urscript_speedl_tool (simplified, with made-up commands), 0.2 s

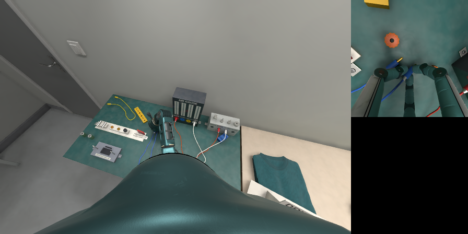R -116 777 408, 7 98 21, 98 -10 14, 11, tips 0 -13 151, 14 8 149, -11 6 151. Base. Camera 1598, 0 83 55, 100 0 0

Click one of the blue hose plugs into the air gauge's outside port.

speedl(in_tool([0.023, 0.040, -0.114, -0.28, 0.54, -0.02]), a=5)
rq_move(239)
set_thumb([0.000, 0.046, -0.038])
set_index([-0.035, -0.025, -0.033])
set_middle([0.050, -0.031, -0.060])
set_base([0.000, 0.000, 0.00])
